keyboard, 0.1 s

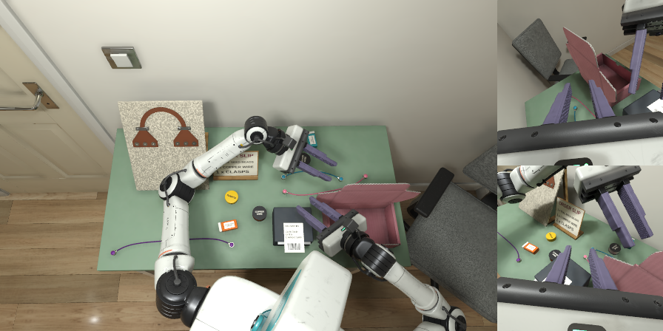R 170 987 280, -52 55 66, 81 6 58, 37. L 237 966 382, 83 49 -25, -37 16 -91, 37. Base. Camera 1165, 0 92 38, 100 0 0

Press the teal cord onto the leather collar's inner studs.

R> a15 f11 w13 k1 e3 l1 L> d8 f15 w8 j1
